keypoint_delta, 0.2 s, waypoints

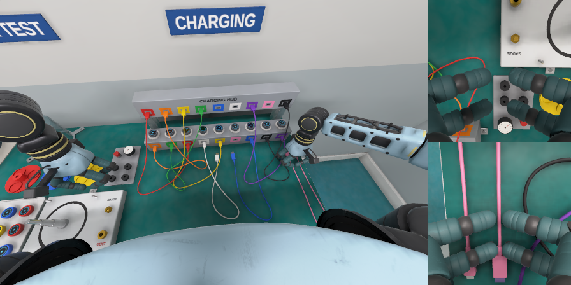R 321 554 247, 4 97 -25, -99 1 -13, 4, tips 19 -11 109, 19 10 109, -19 10 109, -19 -10 109. L -322 388 116, 2 98 -20, -100 0 -10, 14, tips 19 15 109, 19 -15 109, -19 -15 109, -19 15 109. Base. Head -6 57. Camera 1333, 0 84 54, 100 0 0

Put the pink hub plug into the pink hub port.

R500500500496500499504500500t500503500i500498500m500499500r500502500 L500500500505500501496500500t500500500i500500500m500500500r500500500 B500500500
